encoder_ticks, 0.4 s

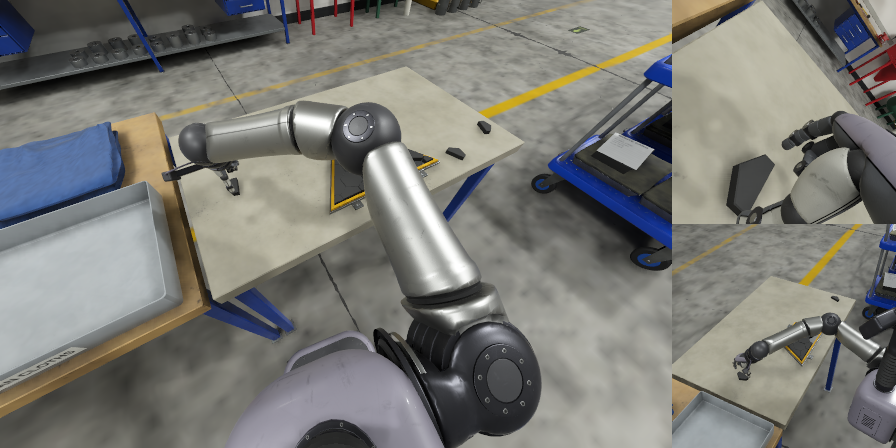R joints 112 4 62 72 -97 -60 76, 603 87 37, 0 0 -100, 100 -5 0, 45, tips 13 0 104, 13 78 105, 5 37 62, -8 34 55. Torso joints 676. Base. Head -21 58. Camera 116 -25 474, 50 -19 -85, -36 -93 0
3322,2088,2754,2866,942,1367,2918,45,13,0,104,13,78,105,5,37,62,-8,34,55,676,0,0,2048,1811,2707

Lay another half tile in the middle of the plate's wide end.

3307,2084,2733,2878,923,1389,2948,33,13,7,104,13,66,105,5,37,62,-8,34,56,676,0,0,2048,1812,2706
